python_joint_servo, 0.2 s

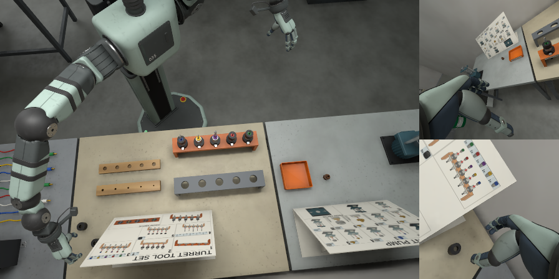R joints 133 51 -43 66 -27 -15 -17, 423 -694 168, -1 1 -100, 88 -47 -1, 55, tips 12 5 105, 20 74 105, 5 73 106, -9 34 55. L joints 156 -14 -59 124 -56 -11 -15, 430 344 355, 0 0 -100, -100 0 0, 81, tips 13 10 103, 18 -89 104, 3 -89 105, -11 -90 102. Torso joints 759. Base. Camera 711 -310 1087, -24 24 -94, 71 71 0
right.servo_j([2.319, 0.887, -0.759, 1.148, -0.468, -0.267, -0.305])
right.gripper.move(0.055)
right.move_thumb(0.012, 0.005, 0.105)
right.move_index(0.020, 0.074, 0.105)
right.move_middle(0.005, 0.073, 0.106)
right.move_ring(-0.009, 0.034, 0.055)
left.servo_j([2.716, -0.249, -1.030, 2.156, -0.978, -0.194, -0.261])
left.gripper.move(0.081)
left.move_thumb(0.013, 0.010, 0.103)
left.move_index(0.018, -0.089, 0.104)
left.move_middle(0.003, -0.089, 0.105)
left.move_ring(-0.011, -0.090, 0.102)
torso.move(0.759)
base.move(0.000, 0.000, 0.000)

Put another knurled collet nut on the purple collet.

right.servo_j([2.085, 0.972, -0.570, 1.062, -0.453, -0.186, -0.324])
right.move_thumb(0.012, 0.006, 0.105)
right.move_index(0.020, 0.073, 0.106)
